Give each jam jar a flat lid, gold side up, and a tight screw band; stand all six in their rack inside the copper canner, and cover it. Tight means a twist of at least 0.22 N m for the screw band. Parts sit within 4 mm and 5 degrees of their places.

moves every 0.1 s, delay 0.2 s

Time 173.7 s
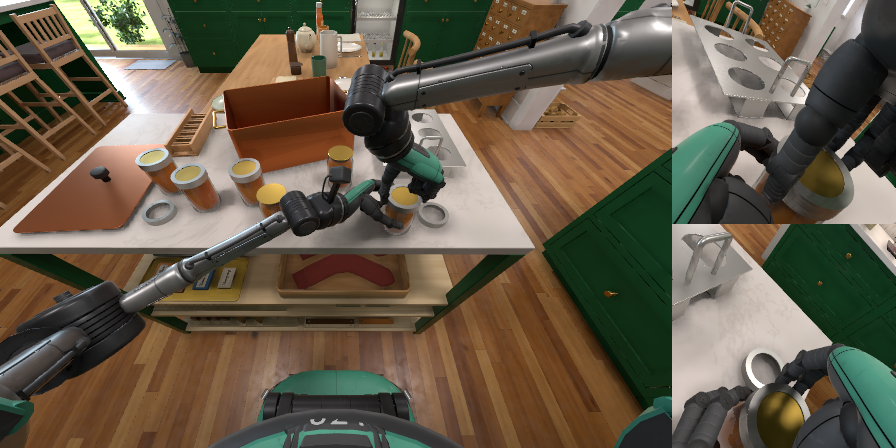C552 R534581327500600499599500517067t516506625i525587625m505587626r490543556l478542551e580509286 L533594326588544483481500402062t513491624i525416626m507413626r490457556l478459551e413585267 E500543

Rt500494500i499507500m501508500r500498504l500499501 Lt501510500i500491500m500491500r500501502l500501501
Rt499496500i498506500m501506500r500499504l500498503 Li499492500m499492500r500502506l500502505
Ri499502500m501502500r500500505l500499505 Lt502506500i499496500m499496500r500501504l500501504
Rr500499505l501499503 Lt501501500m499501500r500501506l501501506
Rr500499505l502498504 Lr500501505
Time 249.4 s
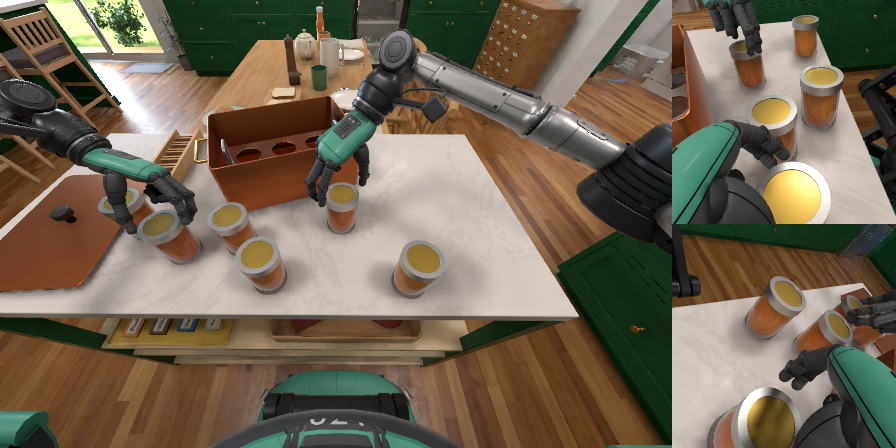C552 R503581329500600500413500451078t515501624i524594626m506594625r490540566l478539560e583542289 L418584311513585449403500476073t515497624i524409625m506409625r490460566l479461560e375532251 E500543

Rt500506500i500496500m500495500 Lt500496500i500505500m500505500
Rt500505500m500495500 Lt500496500i500501500m500505500
Rt500501500i500497500m500495500 Lt500494500i500503500m500503499
Rt500499500i500496500m500495500 Lt501482499i499509500m500508499r500500497l500500498
Rm500501500 Lt502470496i499516499m500514497
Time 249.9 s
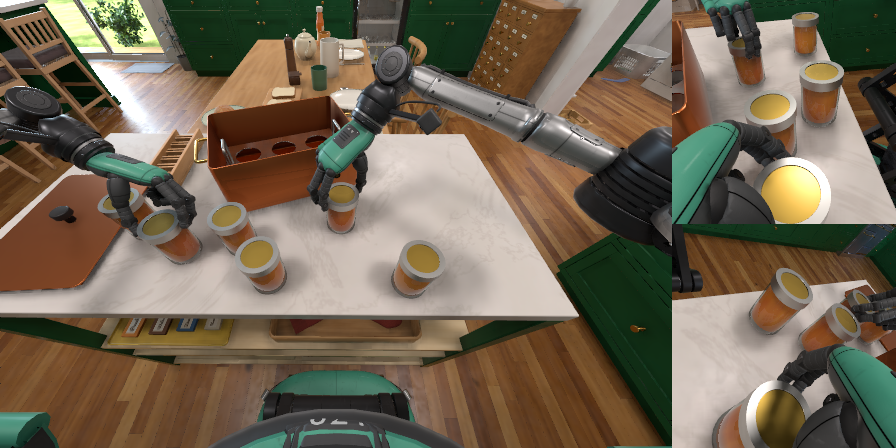C552 R502582329500600500413500451067t515506624i524589626m506587625r490540566l478539560e583542289 L418584311513585449403500476065t515493624i524413625m506413626r490460566l479461560e375532251 E500543

Ri500496500m500501500 Lt502468495i499517499m500515497r500500497l501500497
Rt500507501i500499500m500497500 Lt502467494i499519498m500517496r500500497
Rt501520499i499493500m500490499r500501498l500500498 L501499500m500517497r500500497l501499498
Rt501531496i499487499m500485497r500500497l501500497 Lr500500497l500500498
Rt502533495i499485499m500484497r500500497 Lr500500497l500500498
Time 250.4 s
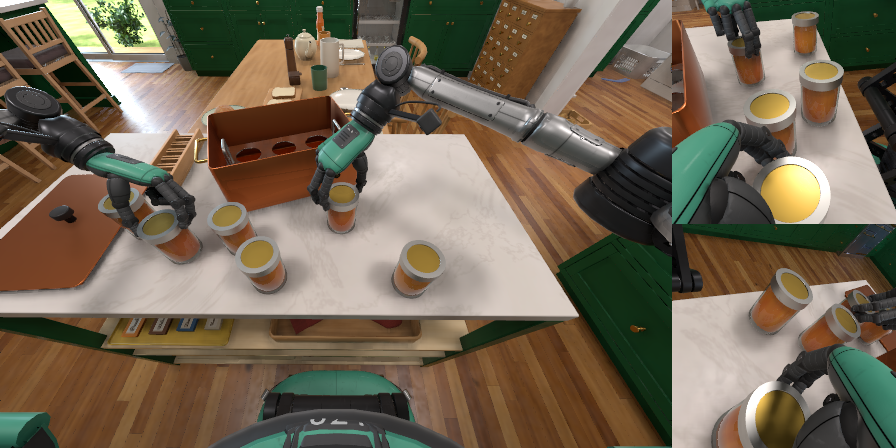C552 R502582329500600500413500451065t515506625i524587626m506586625r490540566l478539560e583542289 L418584311512585449403500475062t515491624i524414625m506415625r490460562l479461556e375532252 E500543

Rt502533494i499483498m500483496r500500497l501501497
Rt502533494r500500497 Lr500499497l500499498
Rr500500497l500500498
Ri498484499r500500497l500500498
Lr499499499l500499498
Rr500501497l500501498
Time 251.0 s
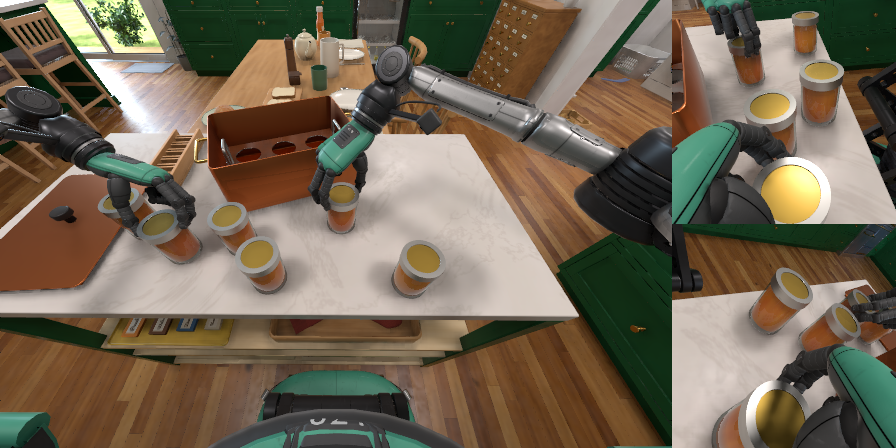C552 R502582329500600500413500451062t515508625i525585625m506584625r490540560l479540555e583542289 L418584311512585449403499476062t515492625i524414625m506415625r490459557l479459553e375532252 E500543

L501498500
Li498518499r500498499
Rr499501499l500501499
L500499500
hold
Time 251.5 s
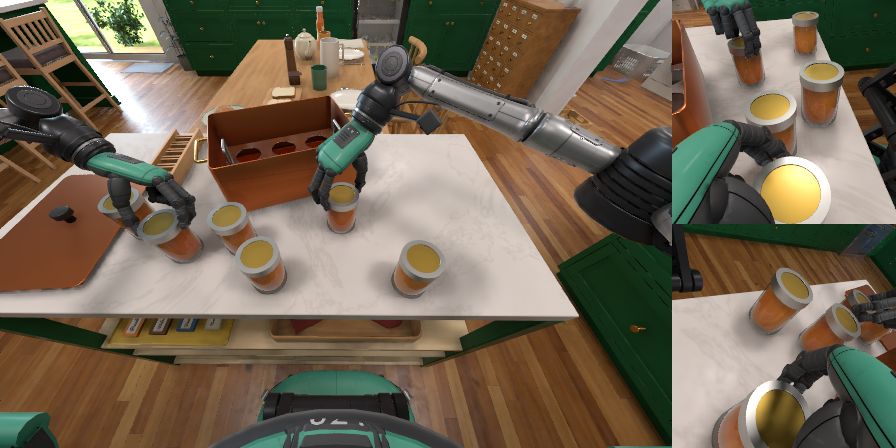C552 R502582329500600500413500451062t515508625i524585625m506585625r491541557l479541552e583542289 L419584311512585449403500476061t515491624i525414625m506417625r490457556l478458551e375532252 E500543

R500494499r500502499l500501499 L500493500
R500485499 L500482500
R500482499 L502469502501497500500e498491495
R500486499 L506461506500491500500
R501494499 L509457511500486500500
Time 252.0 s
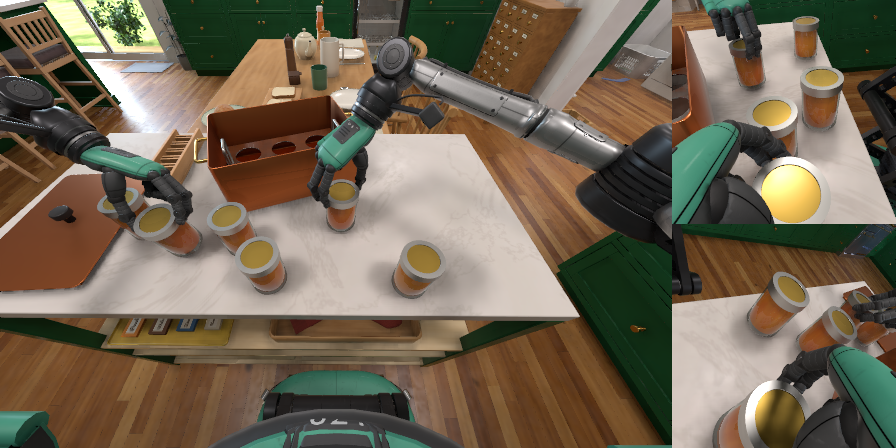C552 R502578329500600500413500451062t516508625i524586626m506585625r490543556l478542551e583541289 L419578311513585450403500474061t513491624i525414625m505417625r490457556l478458551e375530250 E500543

L510457514500483499500
L511460515500481500500t505467494i497519498m501513497
L512462516500480500500
L513465516500480500500
L514468517500480499500
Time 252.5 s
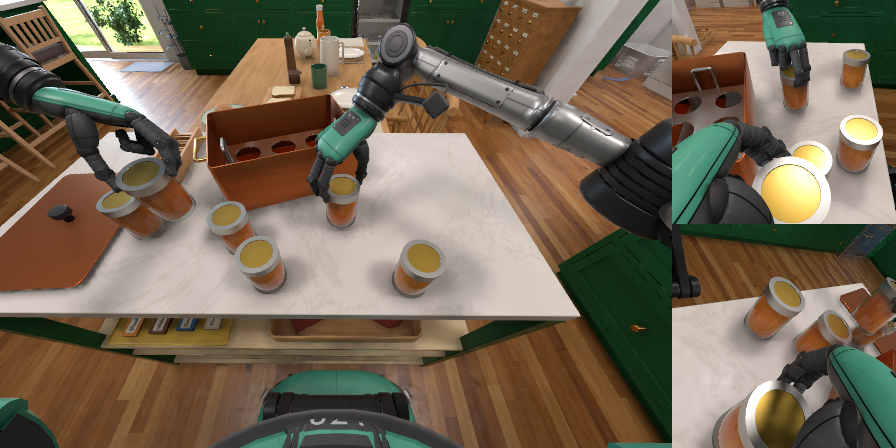C552 R503577329500600500413500451062t516508625i524586626m506585625r490543556l478542551e583540289 L425555320529585457418500443061t514491624i524414625m506417625r490457556l478458551e374526248 E500543

L515472519500480500500
L516475520501480500500e502491501
L517478522501480500500e502490502
L519482523500480500500
L520486524500480500500
